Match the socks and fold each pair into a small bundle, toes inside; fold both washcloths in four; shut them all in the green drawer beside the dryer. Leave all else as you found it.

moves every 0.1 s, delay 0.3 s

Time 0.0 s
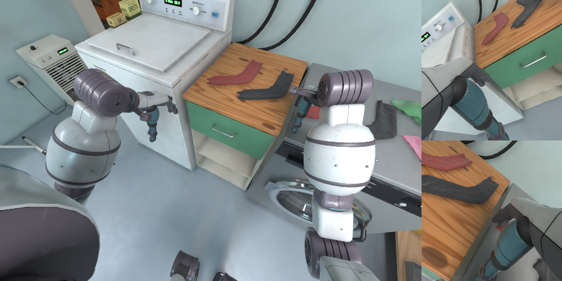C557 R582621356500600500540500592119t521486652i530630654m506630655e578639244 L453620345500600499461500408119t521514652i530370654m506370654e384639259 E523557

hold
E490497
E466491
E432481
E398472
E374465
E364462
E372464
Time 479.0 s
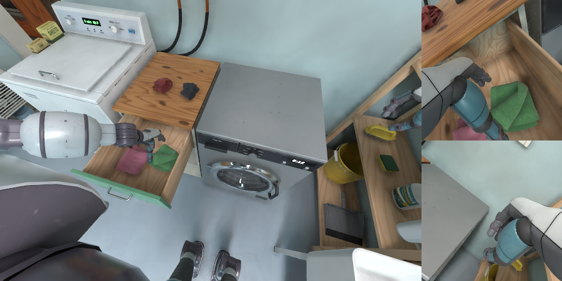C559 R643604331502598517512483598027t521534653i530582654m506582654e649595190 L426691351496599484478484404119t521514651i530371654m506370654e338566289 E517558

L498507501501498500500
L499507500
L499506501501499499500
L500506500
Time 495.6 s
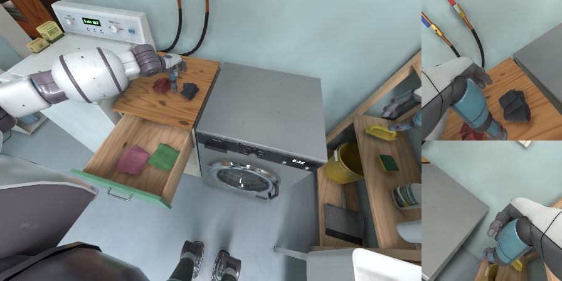C559 R643604331502598517512483598027t521534653i530582654m506582654e649595190 L459634418506597523474524407105t521505653i530379655m506379654e356576312 E517558

L508511505503499500500
L506512504503499500500
L504512502502499499500
L502513501502499499500
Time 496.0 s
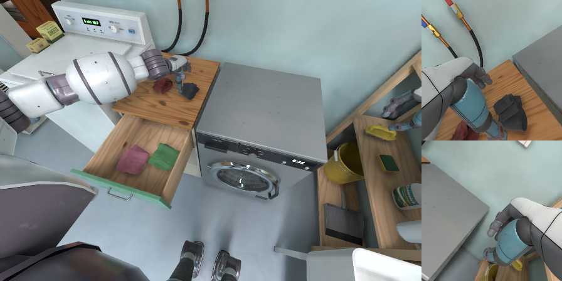C559 R643604331502598517512483598027t521534653i530582654m506582654e649595190 L464638421507596526475527407106t521505653i530379655m506379654e360580314 E517558

L500513501
L500516500
L500517500
L501517500
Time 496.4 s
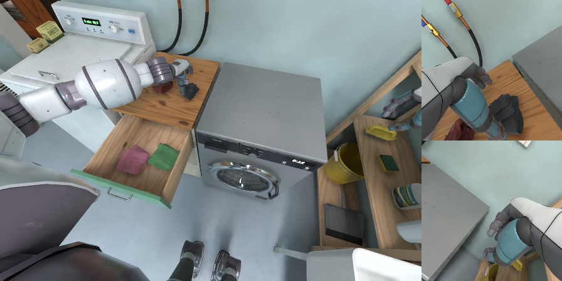C559 R643604331502598517512483598027t521534653i530582654m506582654e649595190 L466643423508595529477530407106t521505653i530379655m506379654e362584314 E517558

L500515500
L500511500
hold
hold
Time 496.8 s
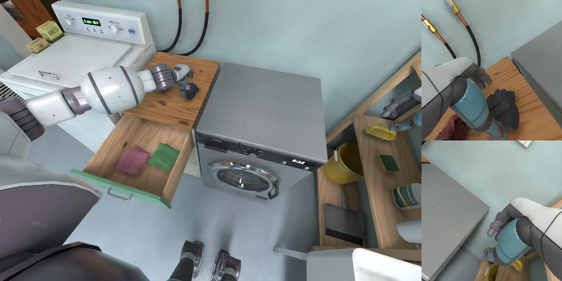C559 R643604331502598517512483598027t521534653i530582654m506582654e649595190 L466649423508595529477530408106t521505653i530379655m506379654e364587314 E517558

hold
hold
L500502500498500501500t500498500m500502500
L501503500497501501500t500495500i500503500m500505500
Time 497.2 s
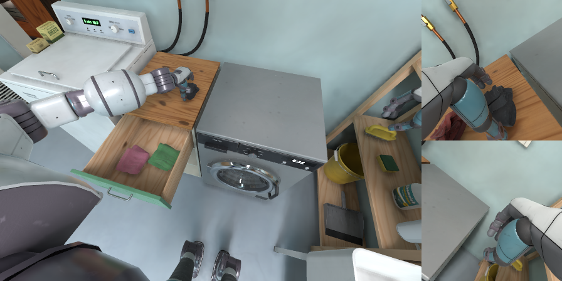C559 R643604331502598517512483598027t521534653i530582654m506582654e649595190 L466652423508595530477531408106t521505653i530379655m506379654e364588313 E517558

L501502499497501501500t500492500i500507500m500509500
L501502499497500501500t500490500i500510500m500510500
L500501498t500489500i500509499m500511500
L500501498500500500500t500489500i500509500m500511500
L499501497t500489500i500510500m500511500
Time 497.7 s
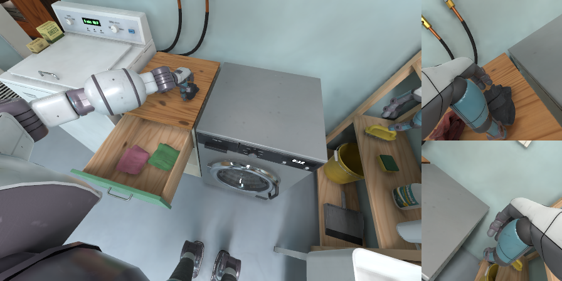C559 R643604331502598517512483598027t521534653i530582654m506582654e649595190 L466653422507596527476528407097t521500653i530383655m506384654e365588314 E517558

L499501497501500499500t500490500i500511500m500511500
L499500497502500499500t500491500i500511500m500511500
L499500497t500491500i500510500m500512500
L499500497502500500500t500491500i500510500m500505500
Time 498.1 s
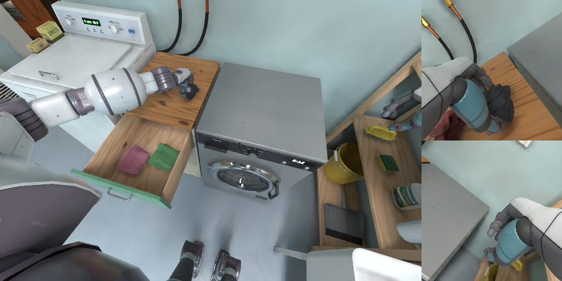C559 R643604331502598517512483598027t521534653i530582654m506582654e649595190 L466653421506596526476526407071t521488653i530395655m506397655e365588314 E517558

L499500497t500492500i500506500m500505500e497498498
L499501496502500500500t500497500i500505500e497498498
L499500496502500499500t500497500
L499502496t500492498i500508498m500503499
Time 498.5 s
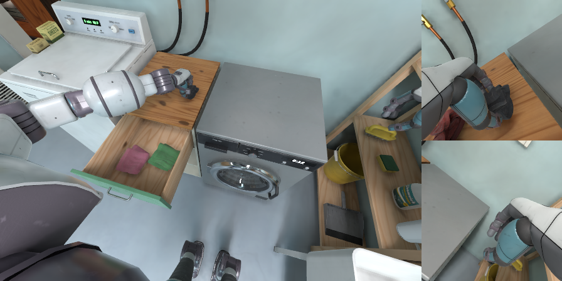C559 R643604331502598517512483598027t521534653i530582654m506582654e649595190 L466653420507596528476529407047t521477653i530408655m506410655e364588313 E517558

L499501496501500499500t501483496i500512497m500506498
L499500497501500500500i500511498
L500501497501500500500t501494499i500505499
L500501497501500500500t500502501i500500501m500502501
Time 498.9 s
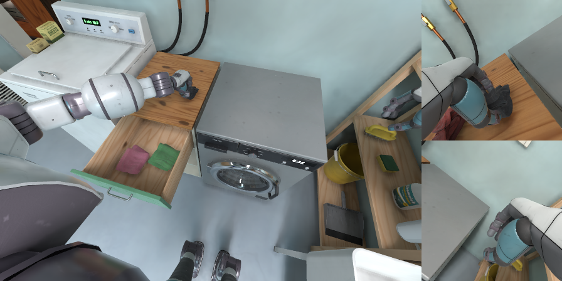C559 R643604331502598517512483598027t521534653i530582654m506582654e649595190 L466654419508595530477531408038t521471653i530413655m506413655e362588312 E517558

L499502496t499505502
L498501496501500500500t499505502i500498501
L499501496i500500501
L499501497501500500500m500502500
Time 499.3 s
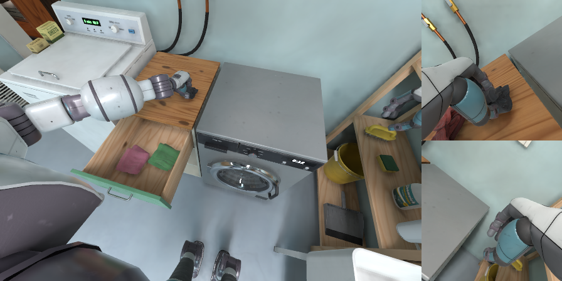C559 R643604331502598517512483598027t521534653i530582654m506582654e649595190 L465654418508595531477532408019t522460651i530422653m506418653e362588311 E517558

L499501497502500499500
L499501497
L499502497501500500500
hold
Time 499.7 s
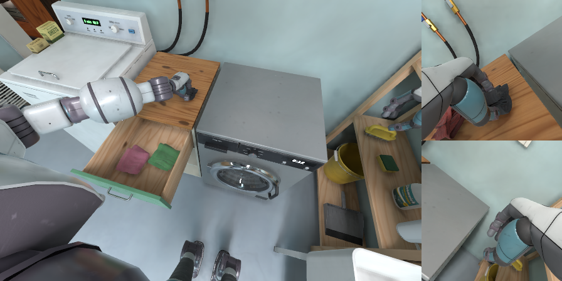C559 R643604331502598517512483598027t521534653i530582654m506582654e649595190 L465654416508594533477534409025t521465653i530421654m506418654e361589309 E517558

L500501499
Lt500501500
hold
hold
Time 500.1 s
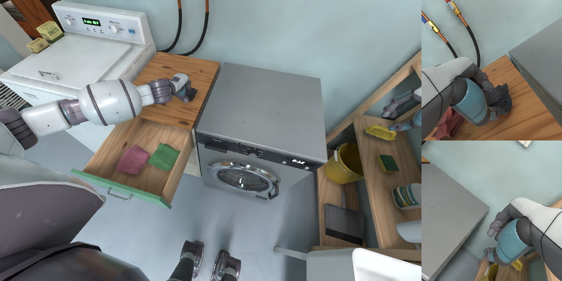C559 R643604331502598517512483598027t521534653i530582654m506582654e649595190 L465654415509593534477536409024t521465653i530421655m506419654e360589308 E517558

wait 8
L499499498
L499498496t500501500i500499500m500499500
L498496494t500502500i500496500m500497500
L498494492t500503500i500494500m500496500
L497493489m500496500
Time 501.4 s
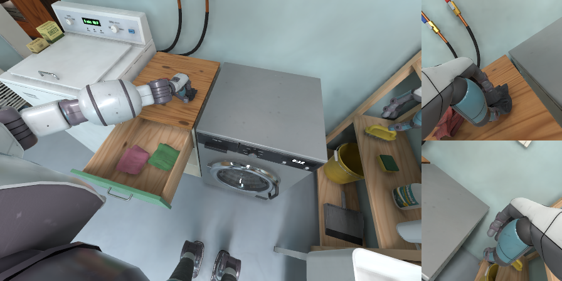C559 R643604331502598517512483598027t521534653i530582654m506582654e649595190 L464654415509594534477535409025t521466653i530421655m506419654e360589308 E517558

L497493488m500498500
L496492488
L496491490499501500500
L496489492498502500500
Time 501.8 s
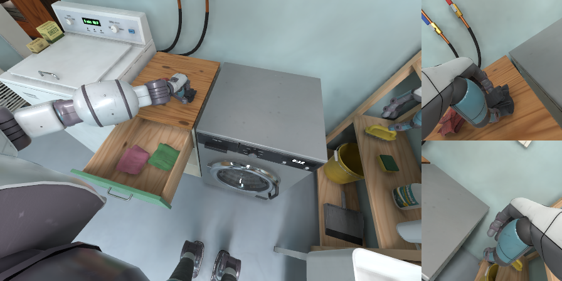C559 R643604331502598517512483598027t521534653i530582654m506582654e649595190 L464652411509593534477535409033t521469653i530415655m506415654e358587306 E517558

L495488494498502501500
L494487495497503501500
L494487496497503501500
L493486499497503500500
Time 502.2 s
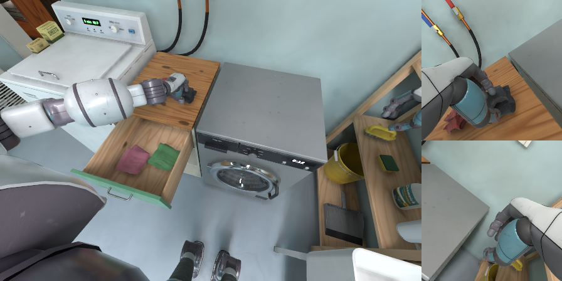C559 R643604331502598517512483598027t521534653i530582654m506582654e649595190 L462648407509594533475534409033t521469653i530415655m506415654e354584305 E517558

L494488500498504500500
L493489502498505501500
L491489503498505501500
L491489503498505501500
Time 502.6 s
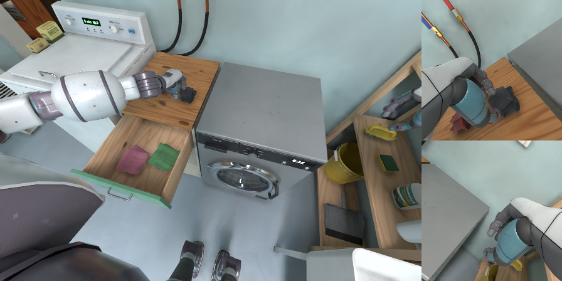C559 R643604331502598517512483598027t521534653i530582654m506582654e649595190 L459643406509595529471531409033t521469653i530415655m506415654e351578304 E517558

L490490502498505501500
L489489502498505500500
L488490503498505500500
L488491504498505500500
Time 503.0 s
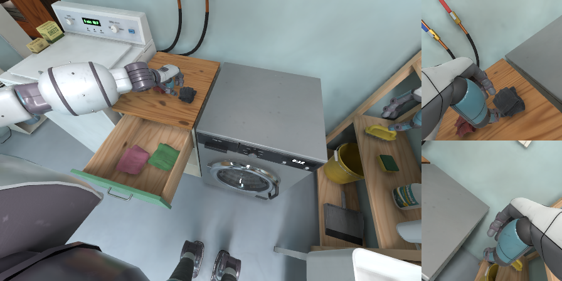C559 R643604331502598517512483598027t521534653i530582654m506582654e649595190 L456638407510596526464528411033t521469653i530415655m506415654e349573303 E517558

L490492503498504501500
L491494503498503501500
L493495502499502500500e498491500
Le498493500
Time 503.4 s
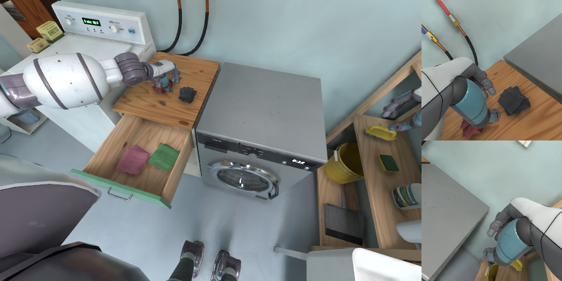C559 R643604331502598517512483598027t521534653i530582654m506582654e649595190 L452635408511597523458526413034t521469653i530415655m506415654e346567302 E517558

L499499500500501500500
hold
hold
hold
